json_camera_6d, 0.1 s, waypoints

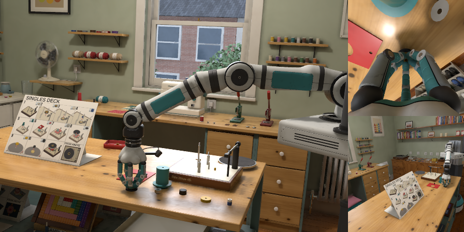R -159 256 1472, -5 98 17, -64 10 -76, 10, tips 0 -13 146, 12 -4 146, 8 10 146, -8 10 146, -13 -4 146. Base. Camera 538, 5 -98 -17
{"arm": {"position": [-0.159, 0.256, 1.472], "rotation": [0.765, 0.151, -0.626, -0.642, 0.102, -0.760], "gripper": 0.010, "thumb": [0.000, -0.013, 0.146], "index": [0.012, -0.004, 0.146], "middle": [0.008, 0.010, 0.146], "ring": [-0.008, 0.010, 0.146], "little": [-0.013, -0.004, 0.146]}, "base": [0.000, 0.000, 0.000]}

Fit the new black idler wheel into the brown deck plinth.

{"arm": {"position": [-0.157, 0.238, 1.469], "rotation": [0.765, 0.152, -0.625, -0.642, 0.106, -0.759], "gripper": 0.000, "thumb": [0.000, -0.008, 0.143], "index": [0.005, -0.001, 0.141], "middle": [0.002, 0.003, 0.142], "ring": [-0.002, 0.003, 0.142], "little": [-0.006, -0.001, 0.141]}, "base": [0.000, 0.000, 0.000]}
